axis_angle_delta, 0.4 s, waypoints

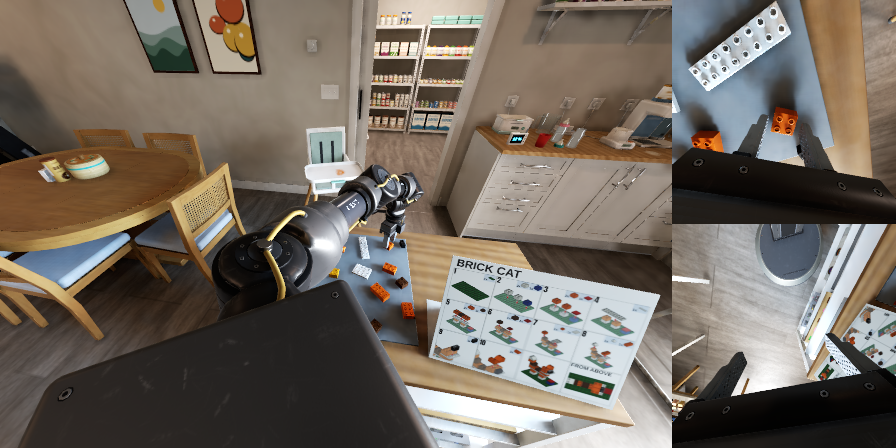R 364 -129 369, 0 0 -100, 0 100 0, 110. L 557 626 41, 0 0 -100, 91 42 0, 44. Base. Head 67 39. Camera 83 79 691, 30 72 -63, 92 -39 0

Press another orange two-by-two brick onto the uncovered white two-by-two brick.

right position: 0.0 0.0 0.0
left position: 0.0 0.0 -1.5; rotation: 0.89 -0.35 0.29 0.1
base: 0.0 0.0 0.0
